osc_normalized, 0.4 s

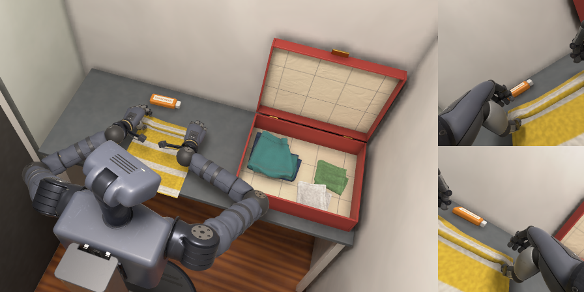R 617 -7 64, 47 15 -87, 88 0 47, 39, tips 15 20 124, 21 74 126, 4 74 126, -12 75 122, -27 76 109. L 615 196 63, 47 -14 -87, -88 -1 -47, 40, tips 15 -19 124, 21 -74 125, 4 -74 125, -12 -75 122, -28 -76 109. Base. Camera -316 -332 1484, 54 12 -83, 31 -95 7

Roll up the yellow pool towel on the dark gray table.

[0.077, -0.002, 0.016, -0.010, 0.378, 0.000, 0.18, 0.000, 0.000, 0.000, 0.000, 0.000, 0.000, 0.000, 0.000, 0.000, 0.000, 0.000, 0.000, 0.000, 0.000, 0.000, 0.079, 0.004, 0.019, 0.006, 0.370, 0.003, 0.17, 0.000, 0.000, 0.000, 0.000, 0.000, 0.000, 0.000, 0.000, 0.000, 0.000, 0.000, 0.000, 0.000, 0.000, 0.000, 0.000, 0.000, 0.000]
